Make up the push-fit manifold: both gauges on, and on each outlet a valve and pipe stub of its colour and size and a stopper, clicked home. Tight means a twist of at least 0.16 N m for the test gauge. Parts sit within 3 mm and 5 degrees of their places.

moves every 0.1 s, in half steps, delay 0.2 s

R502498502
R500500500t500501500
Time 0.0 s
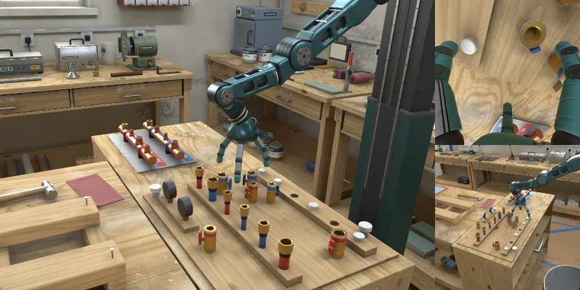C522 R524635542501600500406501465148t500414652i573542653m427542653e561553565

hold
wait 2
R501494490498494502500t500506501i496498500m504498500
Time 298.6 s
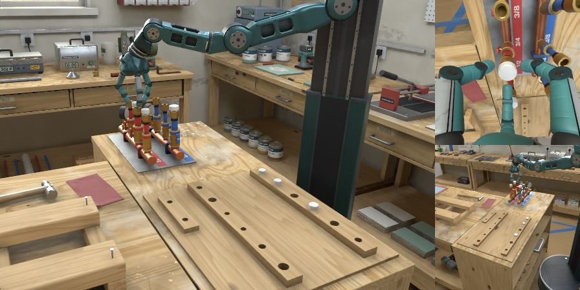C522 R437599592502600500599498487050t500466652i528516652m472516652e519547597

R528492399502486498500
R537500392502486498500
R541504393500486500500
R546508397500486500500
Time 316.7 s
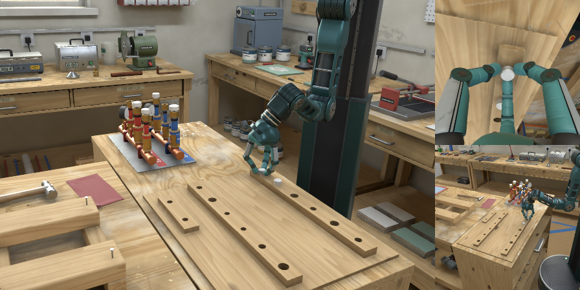C522 R541640547500600500599500515022t500479652i517510652m484509652e594604600

Rt500526486i469482477m531482476
Rt500533478i461477463m539477462
R500496500t500531479i462478465m538478464
R500484500t500530480m538478465
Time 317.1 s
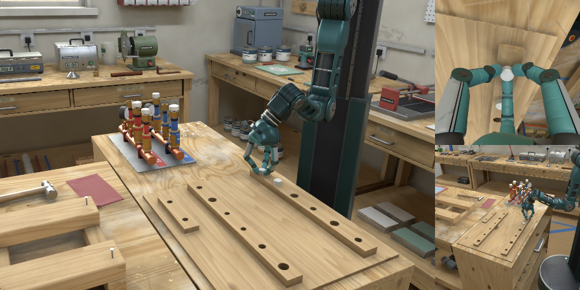C522 R541640547500600500599500515016t500482651i514508651m487508651e595604600

R500466500
R498444500
R494428499
R471420496500506500500
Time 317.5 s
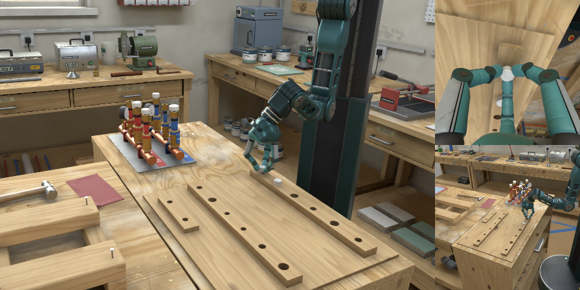C522 R541636547500600500599500515015t500483650i514508651m487508651e594604599

R447420495500512500500
R421430499500518500500
R408442505502522500500
R401452514502524500500
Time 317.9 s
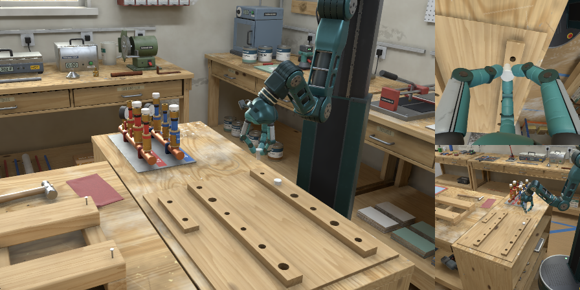C522 R536621546500600500599500511015t500483650i514508651m487507651e586602591

R400454520500524500500
R401456530500522502500
R404456536500522502500
R407458543500522502500
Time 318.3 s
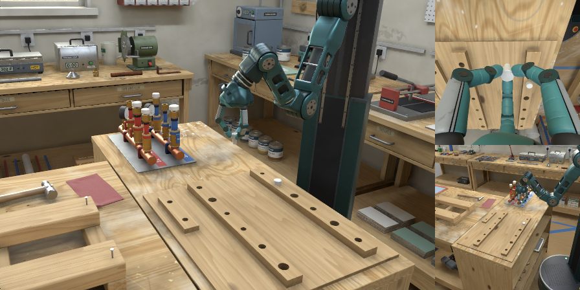C522 R516610548501600500600499495015t500483650i514508651m487507651e571595581

R410460549500522502500
R413460555500522502500
R416460560500522500500
R421460568500520500500
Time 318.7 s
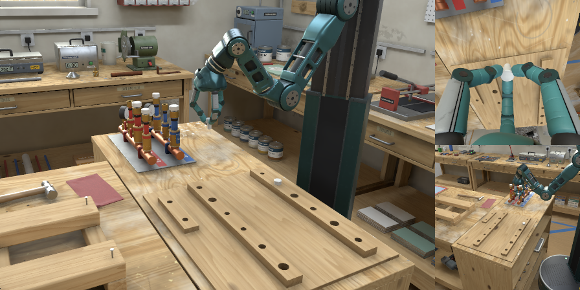C522 R497601557500600500598500480015t500483650i514508651m487507651e556587579

R426462573500520502500
R430464577500520502500
R435464580500522502500
R437466586500522502500
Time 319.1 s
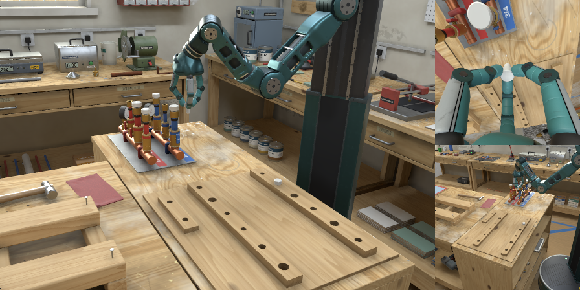C522 R480593570500600500594500465015t500483650i514508651m487507651e543579583

R442472589500520500500
R450480592500520500500
R456486589502520502500i462480466m538479465
R468500575502516502500
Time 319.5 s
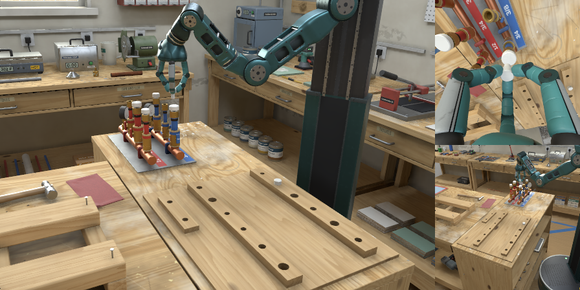C522 R467587587500600500587500451015t500483650i514508651m487507651e532570591

R478512558500512502500
R489520534i462480466m538479465
R496520515i462480466m538480465
R501514504500500500500i462480466m538480465
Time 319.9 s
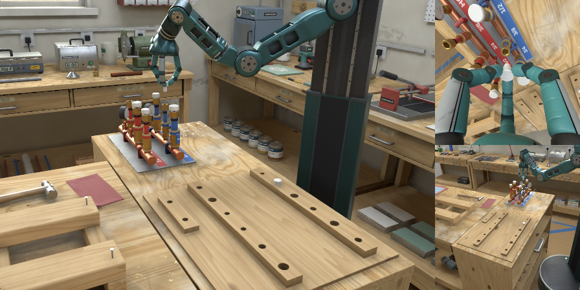C522 R459586603500600500581500442015t500483650i514508651m487507651e528566599

Ri462480466m538480465
Ri462480466m538480465
Ri462480466m538480465
R500502498i462480466m538480466
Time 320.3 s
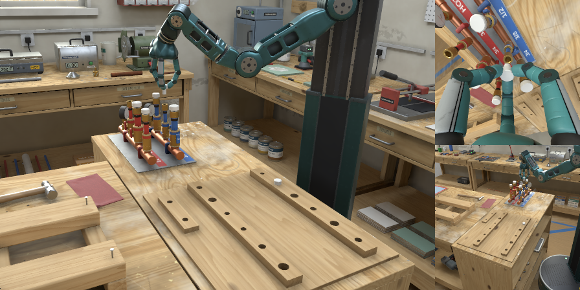C522 R459589605500600500580500441015t500483650i514508651m487507651e528567600

R501512496502500500500i462480466m538480466
R501524494504500499500i462480466m538480465
R501530494i462480466m538480465
R501530496i462480466m538480466
R502524498i462480466m538480466
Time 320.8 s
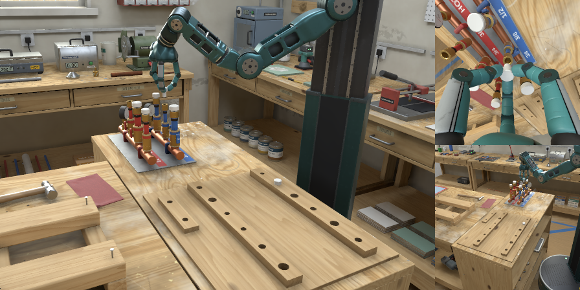C522 R459592605500600502581501441015t500483650i514508651m487507651e529568599

R500520500i462480466m538480466
R500516500i462480466m538480466
R500518500i462480466m538480466
R500520500i462480466m538480466
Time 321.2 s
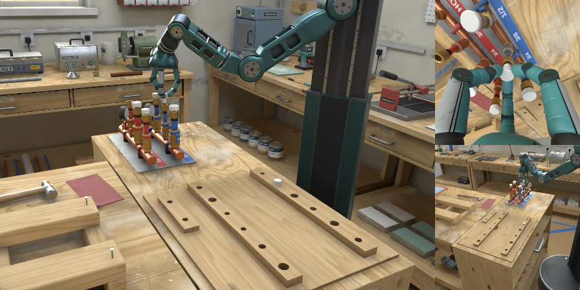C522 R459597604500600502581501441015t500483650i514508651m487507651e531570599

R500522500i462480466m538480466
R500526500i462480466m538480466
R500528500i462480466m538480466
R502534502i462480466m538480466
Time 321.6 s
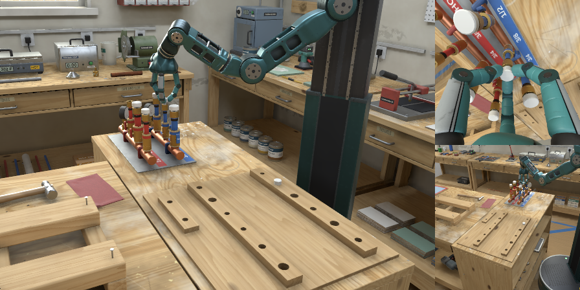C522 R459601604500600502581501441015t500483650i514508651m487507651e532572599

R502544502i462481467m538480466
R500544500
R500540500
R500526500
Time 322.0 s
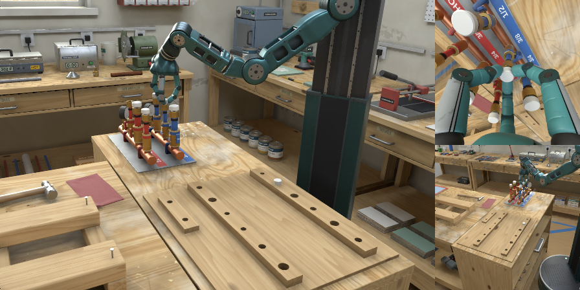C522 R459602604497600502581503441015t500484650i513508650m487507650e533573599

R500512500
R498504498501500494500
R500496500
R500496500
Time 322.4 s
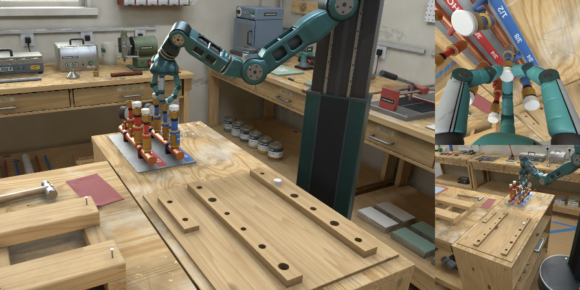C522 R459602604499600502580502441015t500484650i514508650m487507650e533573599

hold
hold
hold
hold
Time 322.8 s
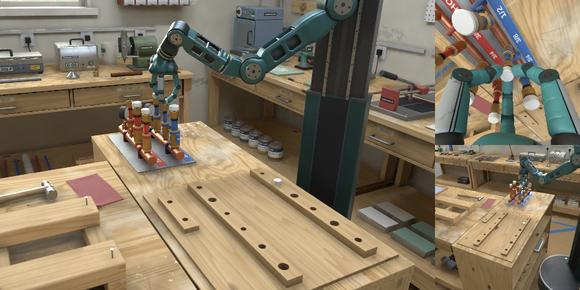C522 R459602604501600502581501441015t500483650i514508650m487507651e532572599

R500500500t500516492i479488486m522487486
R502502500t500499500i499500500m501500500
Ri501500500m499500500
Rt500499500i501500500m499501500
Rt500499499i501501499m499501499
R500500500t500498500i501501500m499501500
R500486500t500489500i509505500m490506500
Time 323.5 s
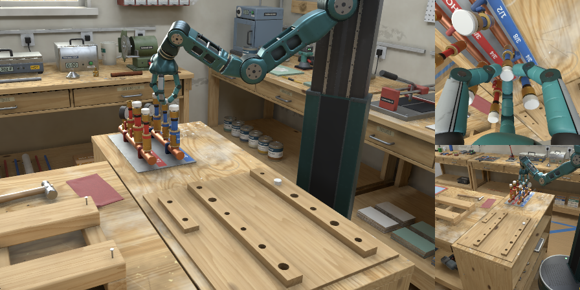C522 R459602604500600502581501441020t500481651i516509651m485509652e532572599

R499468496t500485502i514508501m485509501
R503460475500496500500t500488502i511507501m488507501
R505462449500490500500t500495501
R513474419500482500500i502501501
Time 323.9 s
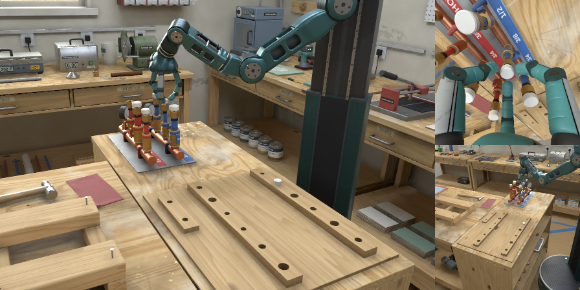C522 R459599604501600502581501441037t500472651i522513651m478513652e532571599

R518484396500478500500
R524494387500476500500
R529496389500476500500
R535498392500476500500
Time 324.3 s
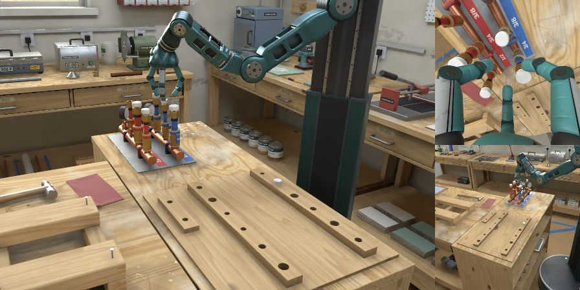C522 R461593590500600502586501450050t500467652i529517652m471517652e532570591

R541500393498476500500
R546502395498476500500
R548502396500476498500
R552502398500476498500
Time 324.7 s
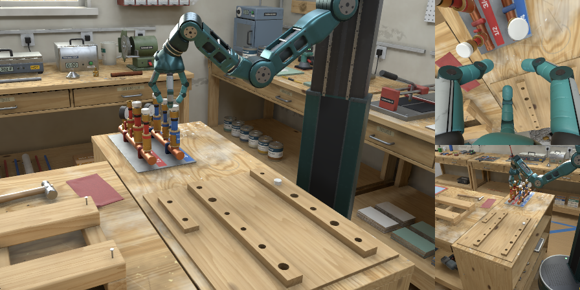C522 R468593567499600502594501465050t500467652i529517653m471517652e536571581

R557502401500476500500
R561504404498476500500
R566504408498476500500
R570504411500476498500
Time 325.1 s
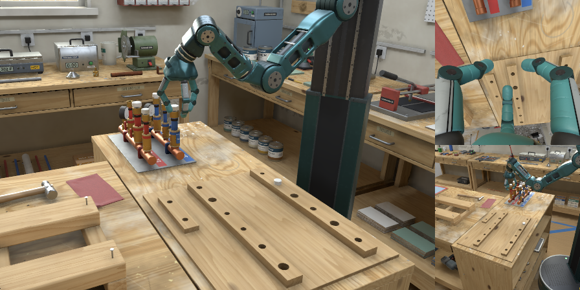C522 R479593546499600502598501482050t500467652i529517653m471517652e543573571

R574502413500476498500
R579504416500476500500
R582506420498476500500
R586506425498474500500
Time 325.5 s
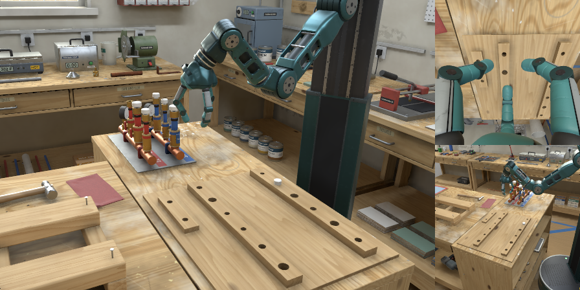C522 R493594528499600502600501499050t500467652i529517653m471517652e551575563

R589504429500474498500
R592504434500474498500
R594504438500476498500
R599506442500476500500
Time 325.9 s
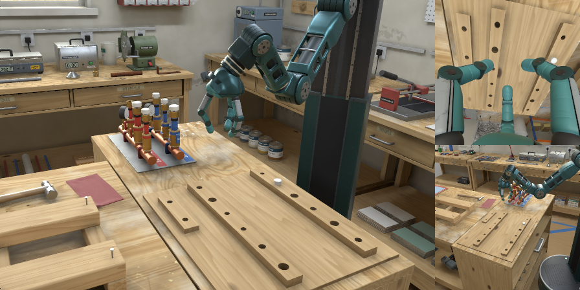C522 R511595512499600502599501517050t500467652i529517653m471517652e561577556

R599506446500474500500
R602506451500474498500
R605506457500474498500
R608506463498474498500
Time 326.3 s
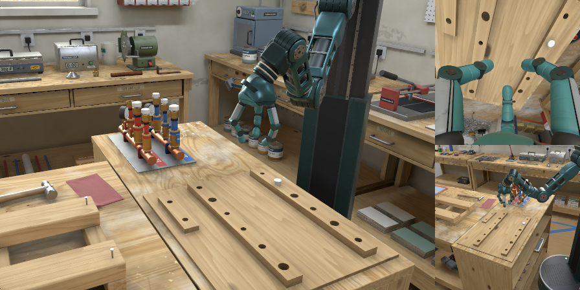C522 R531596500498600502594501535050t500467652i529517653m471517652e572579552

R608506466498474500500
R611506472500474500500
R612506478500474498500
R613506484500472498500
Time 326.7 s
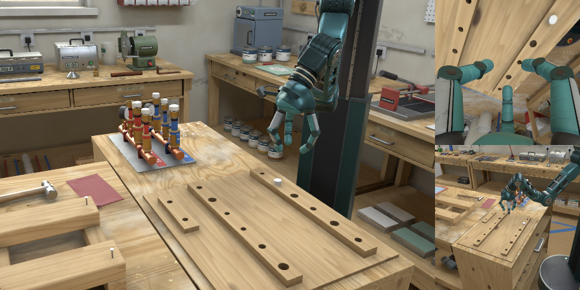C522 R553598492499600501586501551050t500467652i529517653m471517652e583581550

R611508488500472498500
R612506494500472500500
R613506500500474498500
R614506508500474498500
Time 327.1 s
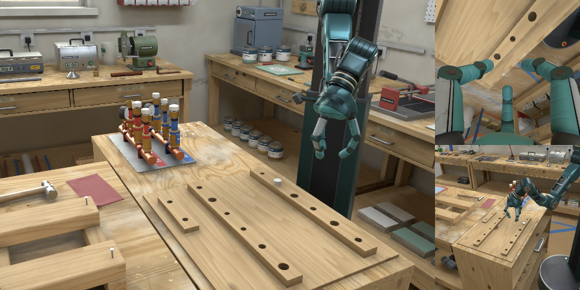C522 R577599489499600500574501567050t500467652i529517653m471517652e595584551

R613508512500472498500
R612508519500472500500
R610508523500472500500
R609506529500472498500
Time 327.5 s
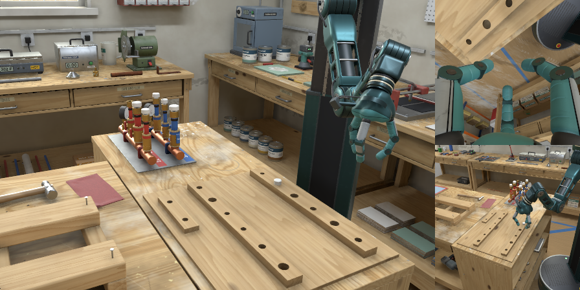C522 R600600490499600500560501580050t500467652i529517653m471517652e605586554

R608506535502472498500
R605508542502470498500
R604508548500470500500
R600508552500470498500
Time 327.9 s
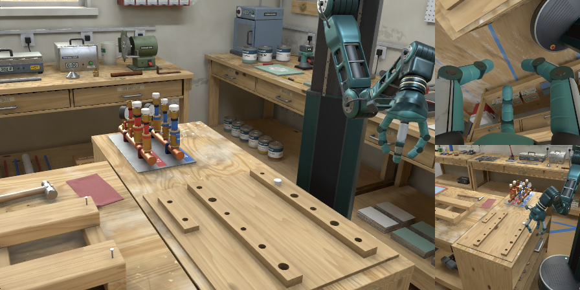C522 R623602496499600500543501590050t500467652i529517653m471517652e615588559

R597508559502472498500
R594508563502472498500
R590508566500470500500
R583510569500470500500
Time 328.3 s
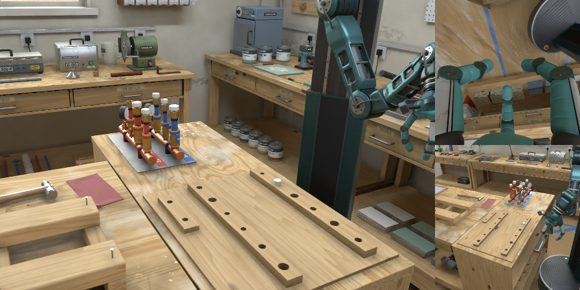C522 R643603507499600500523500597050t500467652i529517653m471517652e623590566

R575510570500472498500
R562510564502476498500
R548508552502480498500
R529506536502488500500
